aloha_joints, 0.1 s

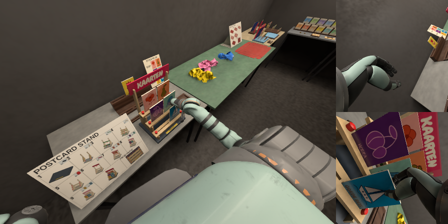R joints 2 33 -7 111 30 -62 12, 474 -331 196, 37 -30 -88, 90 36 25, 4, tips 12 30 104, 20 46 105, 5 47 106. L joints 36 14 60 125 111 -155 32, 403 424 441, 49 -14 -86, -83 23 -51, 20, tips 12 -23 105, 20 -56 106, 5 -56 106. Torso joints 411. Base. Head -30 50. Camera 62 -38 739, 55 -32 -77, -50 -87 0
[0.622, 0.244, 1.054, 2.173, 1.936, -2.707, 0.559, 0.25, 0.012, -0.023, 0.105, 0.020, -0.056, 0.106, 0.005, -0.056, 0.106, 0.041, 0.571, -0.129, 1.938, 0.518, -1.075, 0.214, 0.04, 0.012, 0.030, 0.104, 0.020, 0.046, 0.105, 0.005, 0.047, 0.106, 0.411, 0.000, 0.000, 0.000, -0.522, 0.871]

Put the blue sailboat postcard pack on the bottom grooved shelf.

[0.622, 0.244, 1.054, 2.173, 1.936, -2.707, 0.559, 0.25, 0.012, -0.023, 0.105, 0.020, -0.056, 0.106, 0.005, -0.056, 0.106, 0.040, 0.582, -0.131, 1.935, 0.532, -1.058, 0.202, 0.01, 0.013, 0.033, 0.104, 0.019, 0.045, 0.105, 0.005, 0.046, 0.106, 0.411, 0.000, 0.000, 0.000, -0.522, 0.871]
